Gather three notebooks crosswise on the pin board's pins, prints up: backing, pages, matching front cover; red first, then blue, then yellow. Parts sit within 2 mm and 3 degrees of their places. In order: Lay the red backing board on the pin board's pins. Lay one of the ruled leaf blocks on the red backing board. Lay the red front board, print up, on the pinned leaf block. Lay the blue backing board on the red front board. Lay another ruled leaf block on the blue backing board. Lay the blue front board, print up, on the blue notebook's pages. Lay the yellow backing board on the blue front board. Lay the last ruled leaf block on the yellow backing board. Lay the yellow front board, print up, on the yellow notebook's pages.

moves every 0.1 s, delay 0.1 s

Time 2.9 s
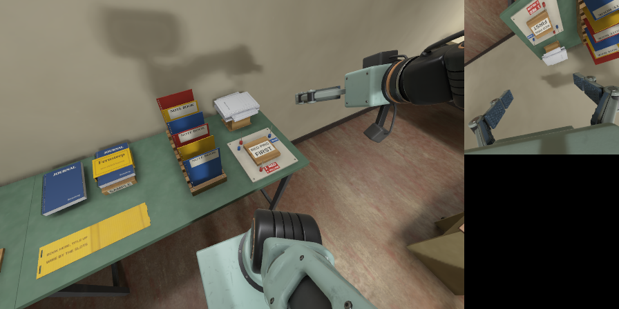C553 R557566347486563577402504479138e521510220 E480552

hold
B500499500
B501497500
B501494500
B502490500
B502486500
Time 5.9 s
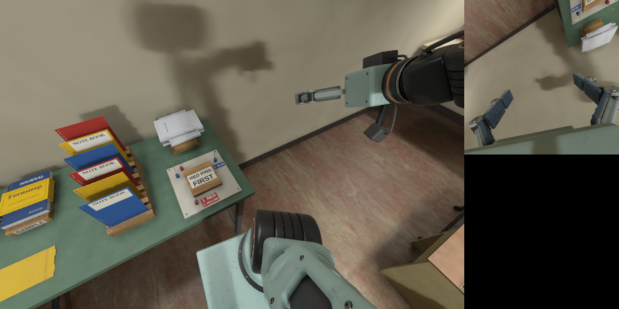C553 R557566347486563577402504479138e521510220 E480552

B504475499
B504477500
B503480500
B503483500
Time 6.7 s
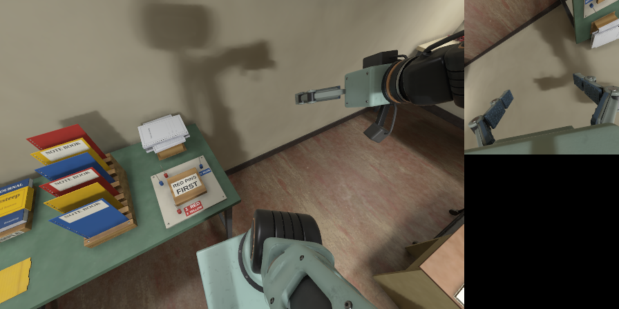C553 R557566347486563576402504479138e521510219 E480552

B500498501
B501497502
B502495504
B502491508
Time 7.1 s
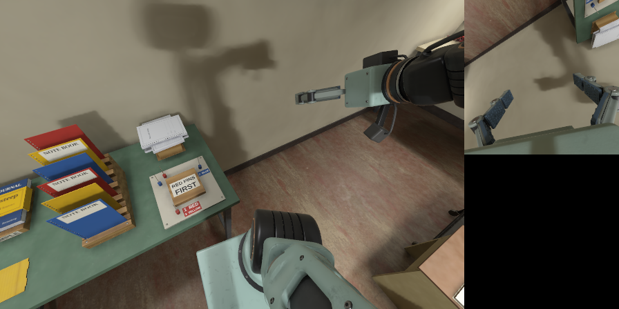C552 R557566347486563577402504479138e521510220 E480552

B503488511
B503485513
B504482515
B505479518
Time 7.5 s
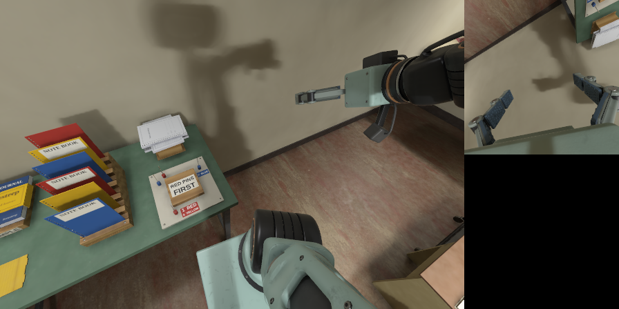C553 R557566347486563577402504479138e521510220 E480552

B506476521
B506474523
B507472525
B507470526
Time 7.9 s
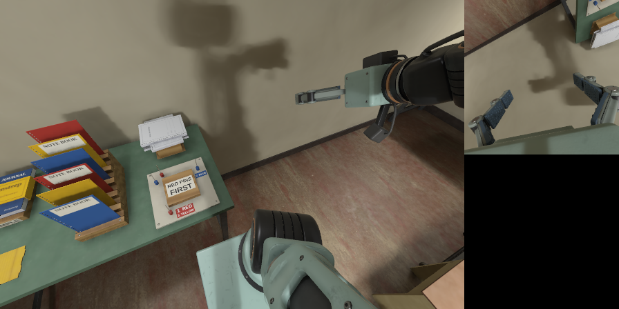C553 R557566347486563577402504479138e521510220 E480552

B508468528
B508466530
B509464531
B509463532
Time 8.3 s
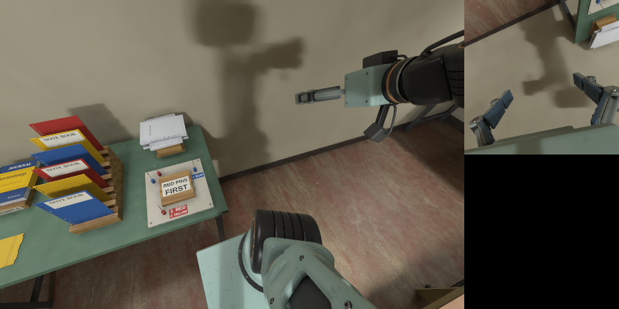C553 R557566347486563577402504479138e521510220 E480552

B510463533
B510462534
B510461534
B510461534
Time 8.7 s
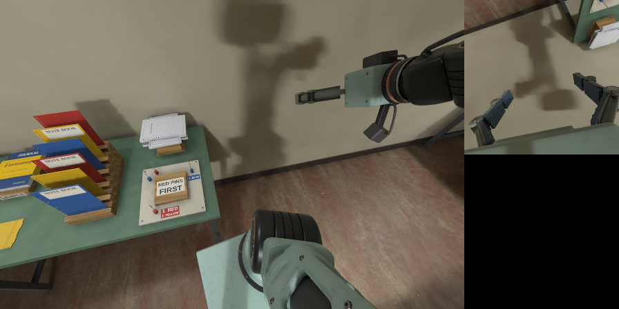C553 R557566347486563577402504479138e521510220 E480552

B510461535
B510461535
B509461534
B509462533
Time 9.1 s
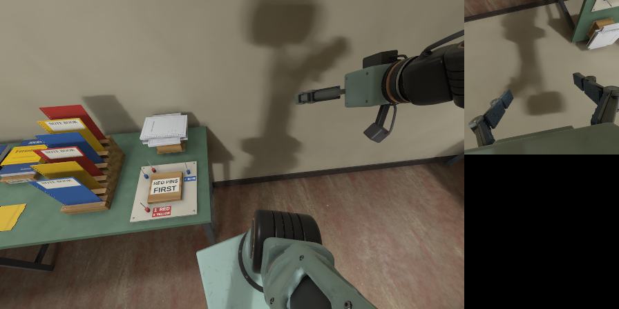C553 R557566347486563577402504479138e521510220 E480552

B509463532
B509465531
B509466530
B508467529
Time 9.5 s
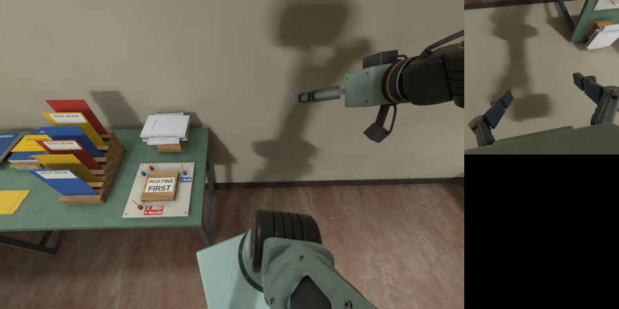C553 R557566347486563577402504479138e521510220 E480552

B508469527
B507471526
B506474523
B505476521
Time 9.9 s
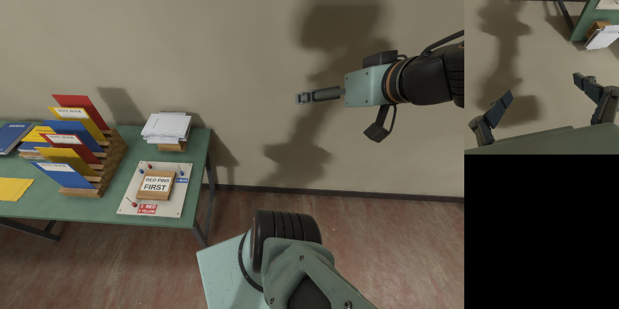C553 R557566347486563576402504479138e521510220 E480552

B505479519
B505481516
B504484513
B503487511
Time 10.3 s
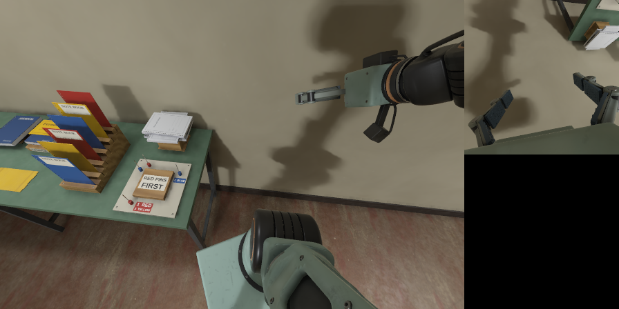C553 R557566347486563576402504479138e521510220 E480552

B502491509
B501494506
B501496503
hold
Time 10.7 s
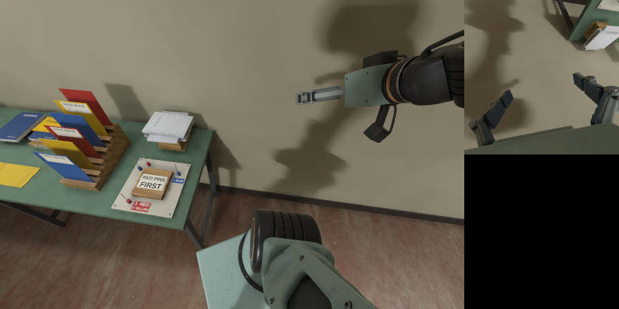C553 R557566347486563576402504479138e521510220 E480552

hold
hold
E502500
E519499
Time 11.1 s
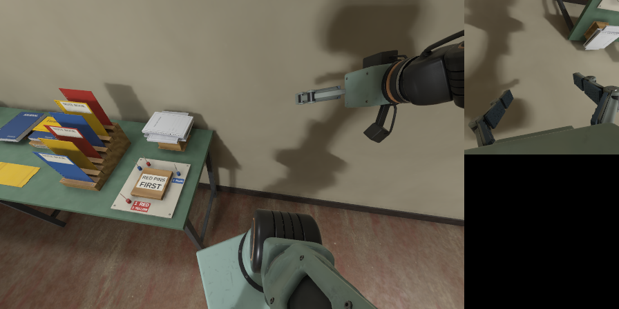C553 R557566347486563577402504479138e521510220 E480552

E548497
E581495
E604493
E611493
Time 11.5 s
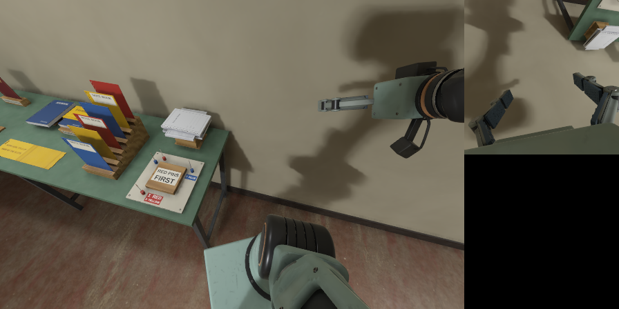C552 R576566336498563578400504495138e519511216 E489552

E596494
E564496
hold
hold
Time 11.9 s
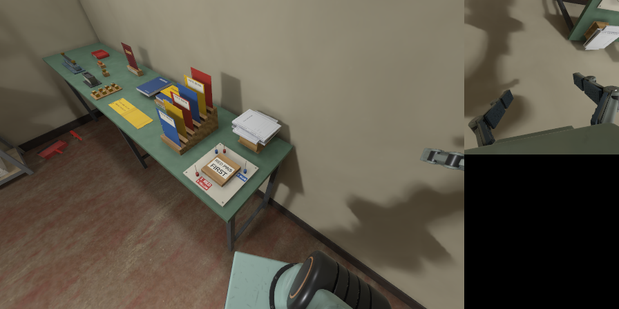C550 R613567295531563572407504536138e513511209 E513550

hold
hold
hold
hold
R498501514504498504460e508494508
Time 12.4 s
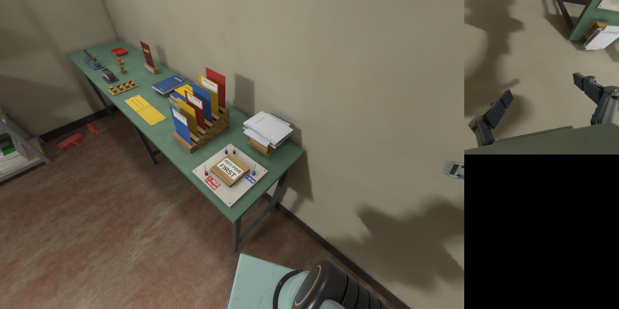C550 R616567289534563570409504540138e512511208 E516550

R495502529509497508460e518489510
R494503540512496511460e528489507
R493503543513496513460e534490505
R492504545513497514460
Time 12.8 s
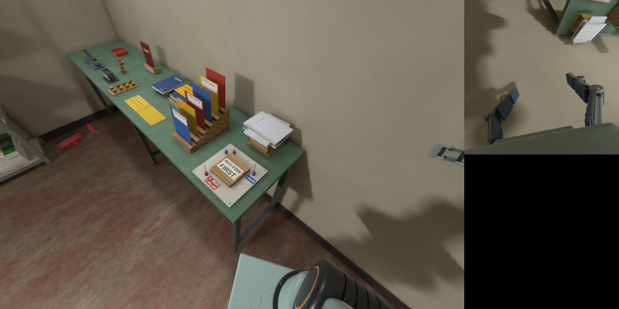C550 R614568302522557579407487535108e519508211 E516550

R490505547512498515460
R488508548510499516460
R487510549508500517460
R484512549506502518471
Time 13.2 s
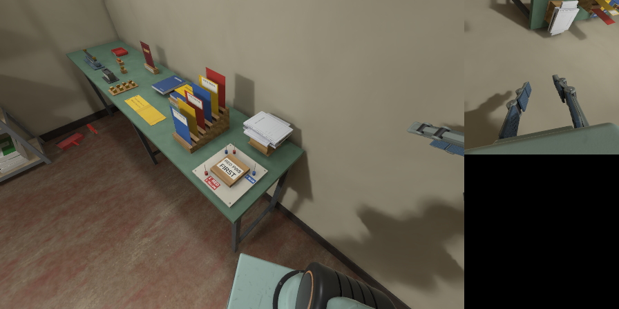C550 R609571323508547588413460529050e534503218 E516550

R482514548504503518500
R478516548503504519500
R476517547501505519500
R473518545498506518500
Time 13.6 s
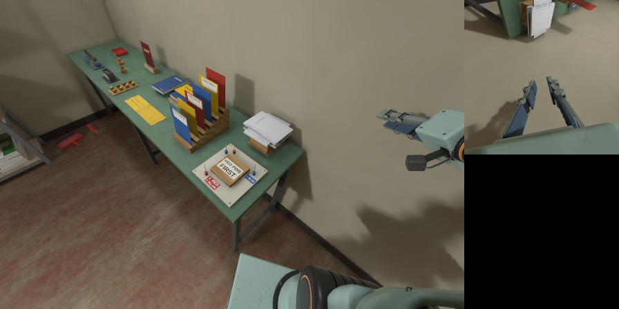C550 R601577344499543590429437530028e543499234 E516550

R471518543497506518500
R470519541496506518500
R468520541496506518500
R466520540495506518500
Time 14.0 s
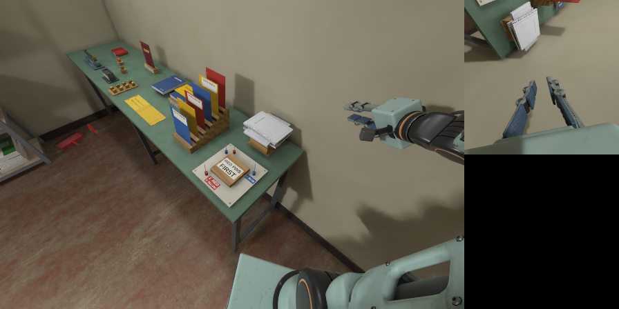C550 R589585362495547588451422539028e545499248 E516550

R465521538494506518500
R464521536494506517500
R463521536493506517500
R463521535493505517500
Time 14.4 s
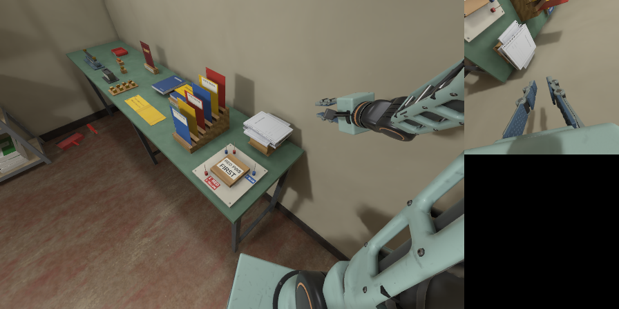C550 R573594379489553584476417550028e544500262 E516550

R463521535493505517500
R463521534493506517500
R462521533493506517500
R462521533492505517500e490515535
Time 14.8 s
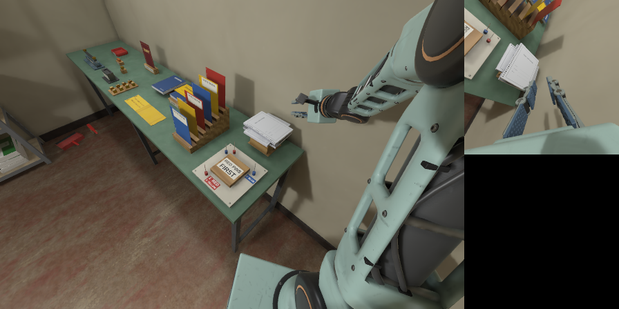C550 R557603394481559579502420560028e542505277 E516550

R463521533492505516500
R462520534492505516500
R463519533492506517500
R464518533492506517500
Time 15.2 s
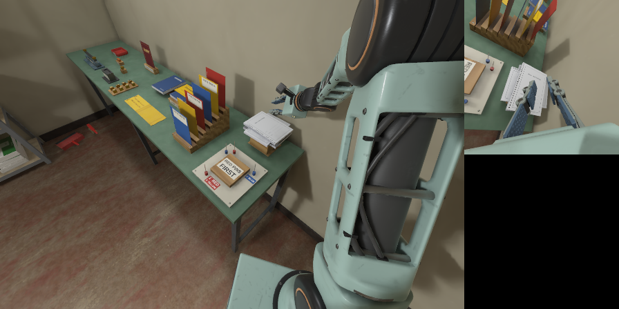C550 R541613409472563573525432569028e539512292 E516550

R465518533492505516500
R465516534492505516500
R465515535492506517500
R465514535493506517500
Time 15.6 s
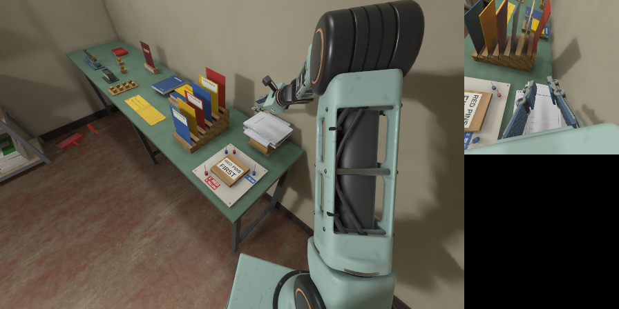C550 R525620423462564567546450573028e536522306 E516550

R465514535493506517500
R465513535492506517500
R466512533492505516500
R467511531492505516500
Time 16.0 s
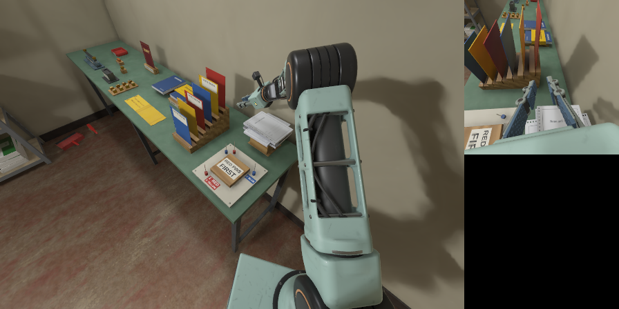C550 R509626438452561562562473574028e533537318 E516550

R468511529492505516500
R472509523493504514500
R478507517495503511500
R489503510498502507500
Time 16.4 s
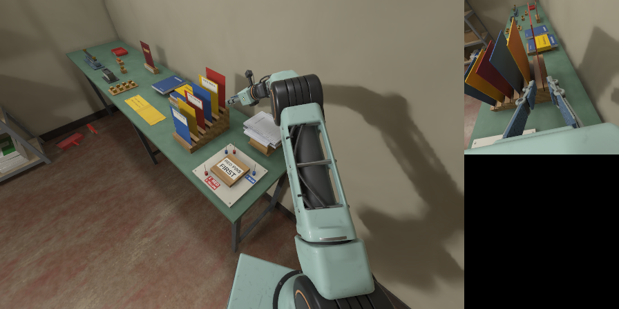C550 R496631449443558558569497572028e531553327 E516550

hold
hold
hold
hold
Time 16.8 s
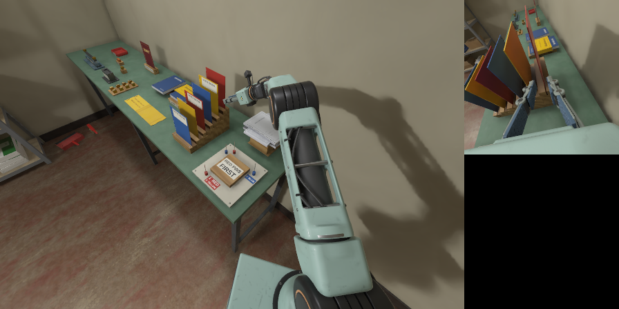C550 R494632450441556558570500571028e531558329 E516550

hold
R492505508
R485511515501499499500
R482516518
R486514515
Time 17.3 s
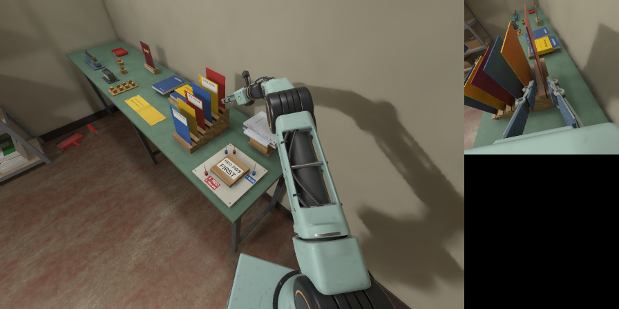C550 R491634454441556558570500572028e530563331 E516550

R493507508
R498502503
hold
hold
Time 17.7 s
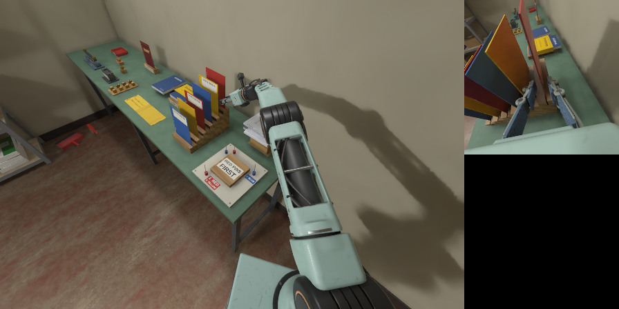C550 R487638458441556558570499572028e529572333 E516550

R500500500500500500472
hold
hold
hold
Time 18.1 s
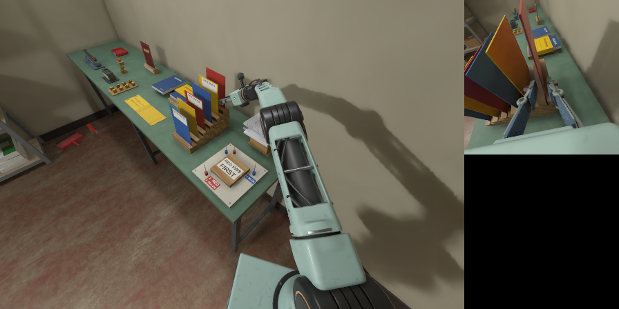C550 R487638458441556558570499572024e529572333 E516550

hold
hold
R501497500
R504484498499501501500
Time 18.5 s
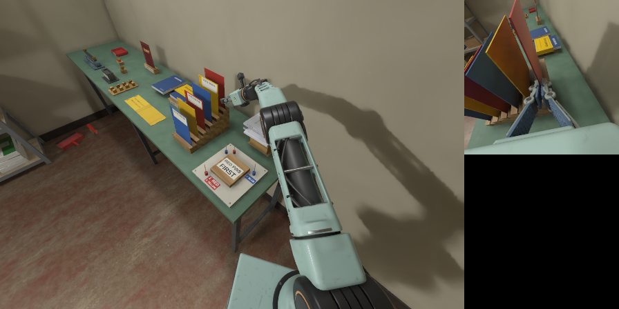C550 R487638458441556558570499572001e529572333 E516550

R508470495498503502500
R517463491495507505500
R524466487491510508500
R527471483489511510500
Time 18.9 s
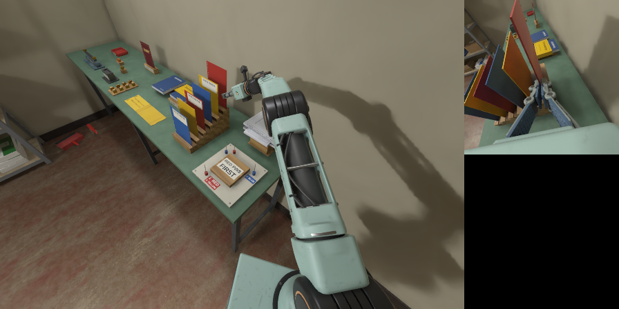C550 R491627456442556559573505568001e529562330 E516550

R525476479488510510500
R522482475487508511500
R520487471486507511500
R518493467486505512500
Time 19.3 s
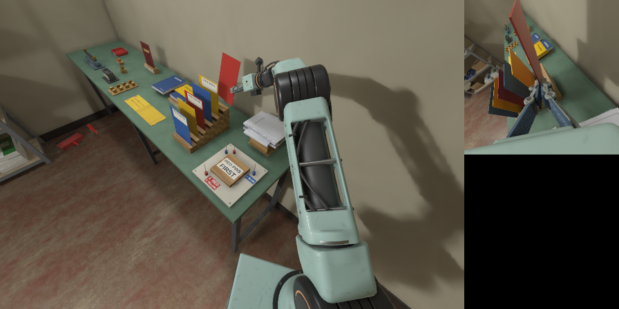C550 R502616447442557558580527553001e532546324 E516550

R515499464485504512500
R513505461485502512500
R510509459485501513500
R508513456485500513500
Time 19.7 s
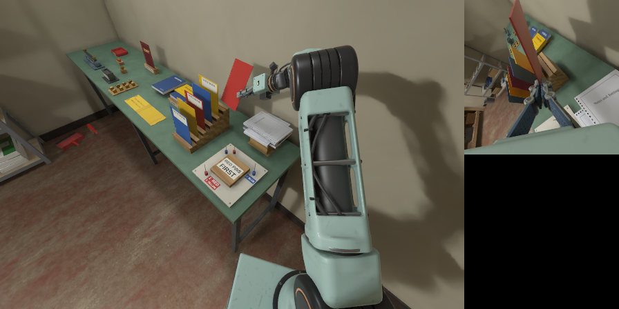C550 R508615434437558552578548541001e536537319 E516550

R506517455486498513500
R504520454486498513500
R502523453486497513500
R500524452486497514500
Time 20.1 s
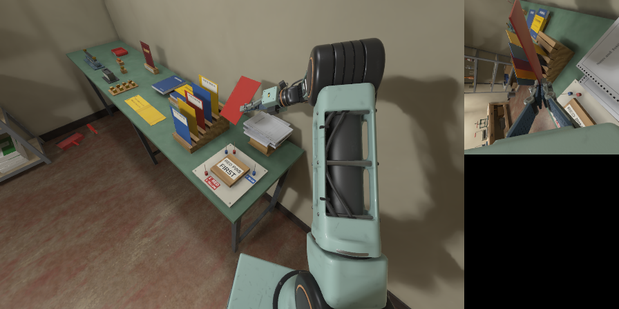C550 R512622412425554539565571527001e542534317 E516550

R500525452486497514500
R499525453487497514500
R496526454487497514500
R494527454488498515500
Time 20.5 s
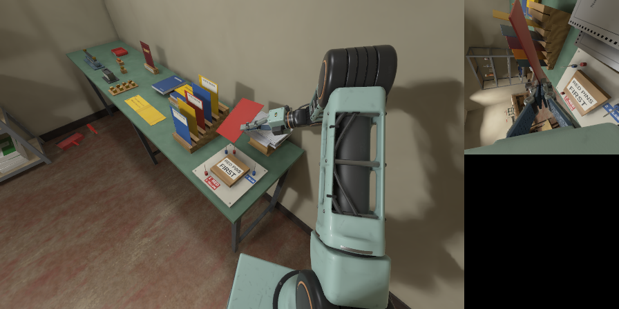C550 R512632392414544526548587513001e548537319 E516550

R492527455488499516500
R489528456489499516500
R487527460490500515500
R486524466492500513500
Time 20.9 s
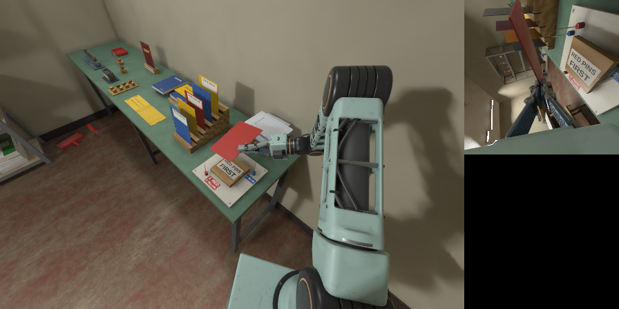C550 R509644373406527519527596497001e555547324 E516550

R488519474495500511500
R493510486497500506500
hold
R500500500
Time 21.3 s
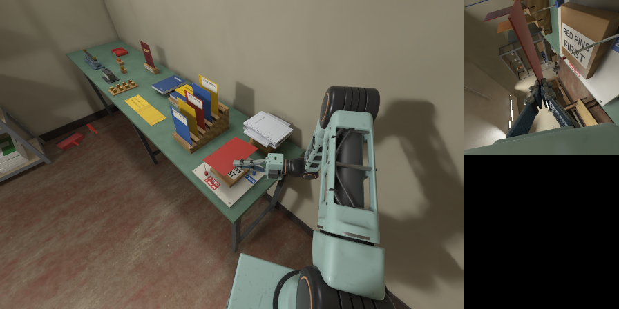C550 R504652361402513518511599489001e560559327 E516550

hold
hold
hold
R499506500501500500500
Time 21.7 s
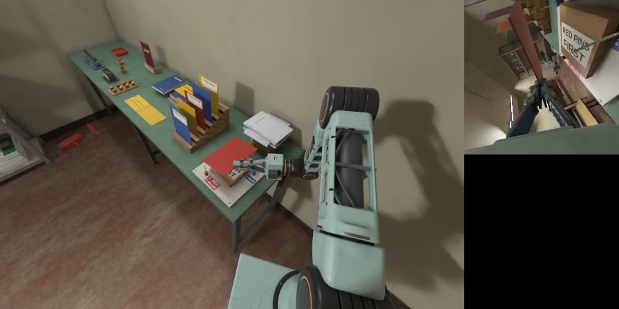C550 R504652361402514518512599488001e560558328 E516550

R498512500
R498513500
R499510500
R500510500
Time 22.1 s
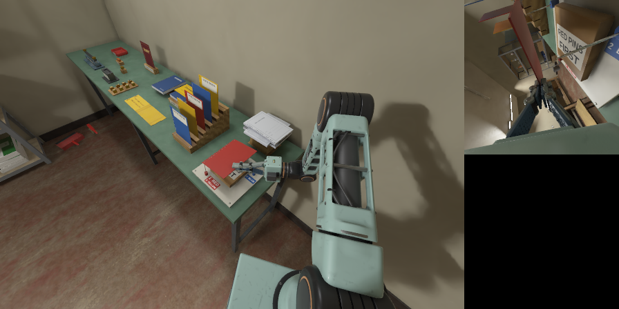C550 R504656361402513517511599489001e560562329 E516550

R500513499
R500518500
R500524500
R500526500
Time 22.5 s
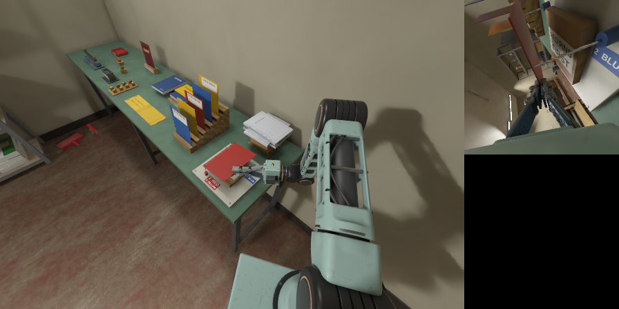C550 R504663361402513518511599489001e561568330 E516550

R500525500
R500520500
R500513500
R500507500
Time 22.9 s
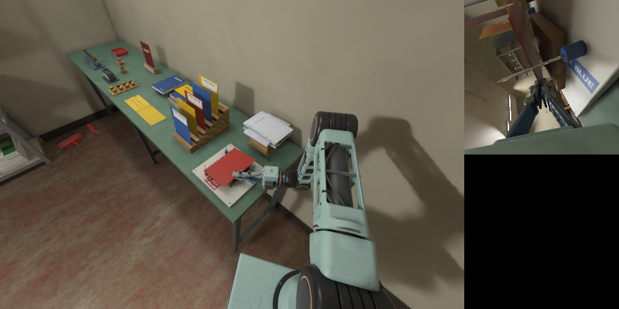C550 R504673361402513517511599489001e562578332 E516550

hold
hold
hold
R500500500500500500510
R500500500500500500507
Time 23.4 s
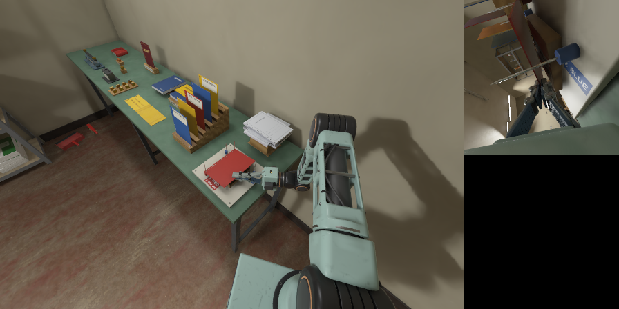C550 R504674361402513518512599489001e562579332 E516550

hold
hold
R505500497
R514500493
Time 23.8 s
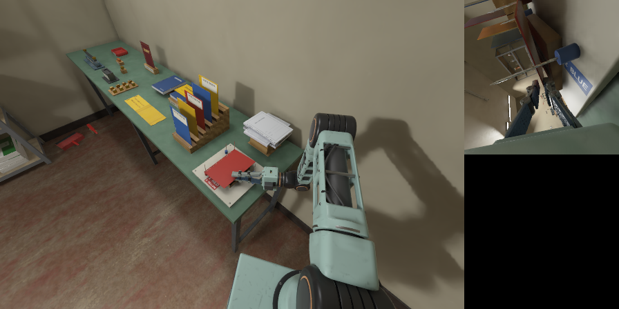C550 R504674361402513518512599489013e562579332 E516550

R523496490
R527490489500501501500
R531487495498505501500e514489494
R537487505495510501500
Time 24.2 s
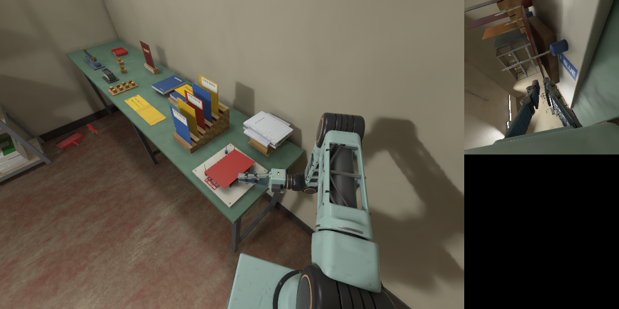C550 R512672358403513518511599489013e566577330 E516550

R542489515493513502500
R544489522494515502500
R543490527496515500500
R541491529497514499500
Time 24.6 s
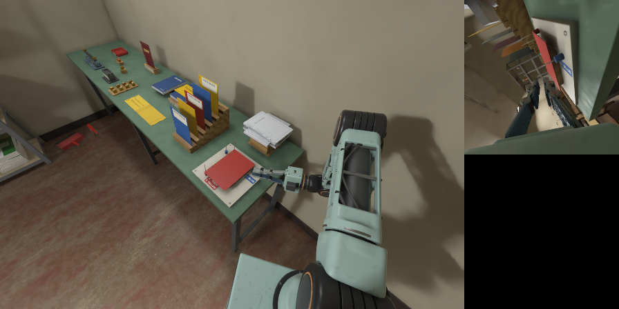C550 R530667363407514535506598479013e575573327 E516550

R540491532498513498500
R539492534499512498500
R538492535501512497500
R537492536502511497500
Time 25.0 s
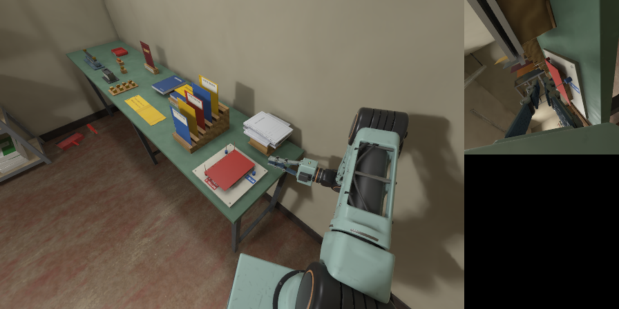C550 R548663377416517551504597475013e580569323 E516550

R537492537503510496500
R537493537504510496500
R536493536506509496500e505507499
R535494536507508495500
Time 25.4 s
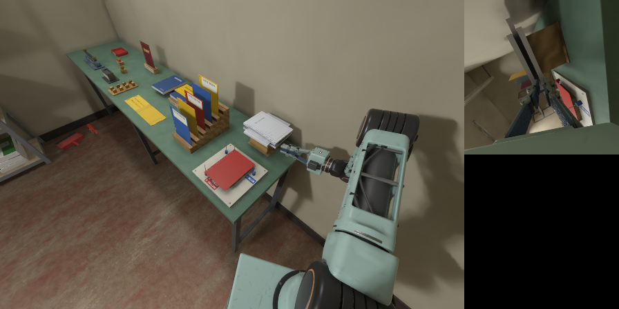C550 R564659393426519564506597478013e584569321 E516550

R532495534507507495500
R527496528506506496500
R517498519504505497500
hold
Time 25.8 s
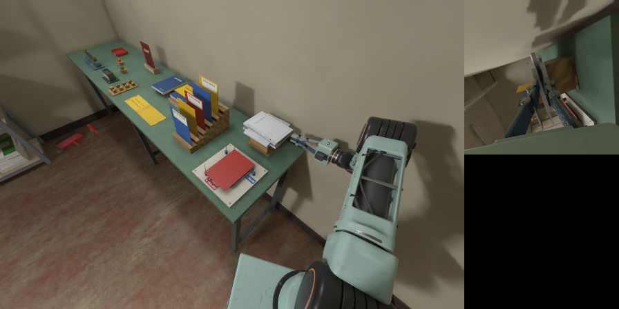C550 R577657407433516572510599487013e586575321 E516550

R501500502
hold
hold
hold
R499500501500500500537
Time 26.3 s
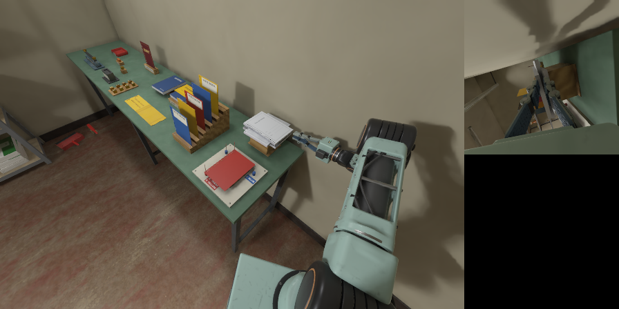C550 R579657409435516574511599488013e587575321 E516550

R500501503
R500501504
R499501505499500500500
R494502510
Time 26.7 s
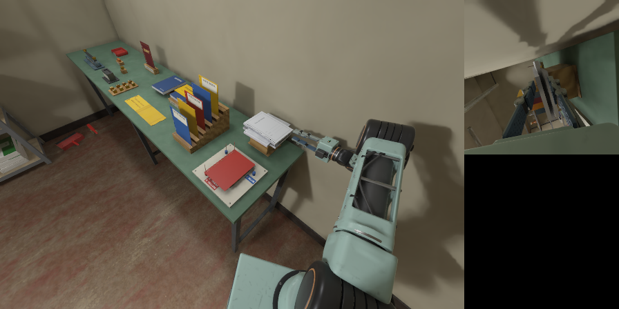C550 R579657410435516574511599488040e587576321 E516550

R489505516
R486508518
R487509516
R496508505
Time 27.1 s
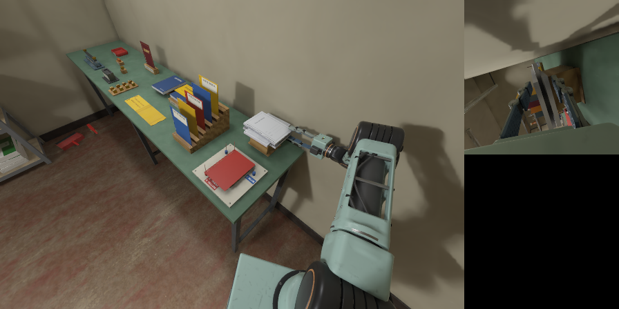C550 R575659417435517574511599487050e584579323 E516550

R507506493
R514504485
R516504483
R513501488501500501500
